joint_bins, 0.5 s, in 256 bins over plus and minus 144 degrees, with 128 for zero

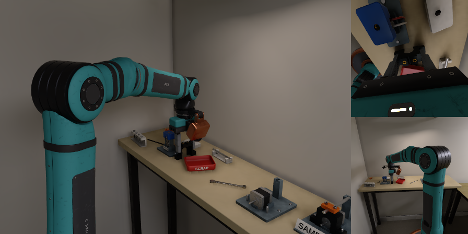R joints 20 1 105 0 74 119, 628 -204 39, 0 0 -100, 65 -76 0, 52. Camera -504 -324 526, 94 13 -31, 13 -99 -1

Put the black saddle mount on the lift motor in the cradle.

128 127 128 127 128 127 98
